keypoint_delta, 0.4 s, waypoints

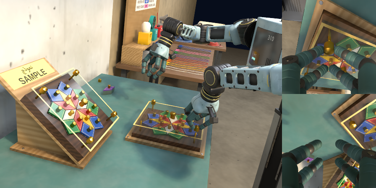R 73 349 1168, -35 91 -24, 57 0 -82, 21, tips 19 -19 131, 19 18 131, -19 19 131, -19 -19 131. L 235 421 880, -7 90 42, -99 0 -17, 14, tips 18 15 130, 19 -15 131, -19 -9 129, -19 8 128. Base. Camera 522, 4 36 93, 99 -10 0

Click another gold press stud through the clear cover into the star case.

R500500500503500496497500503t500500500i500499500m500500500r500500500 L500508498513500502487500498t500496499i500507497m500500500r500501500 B500500500
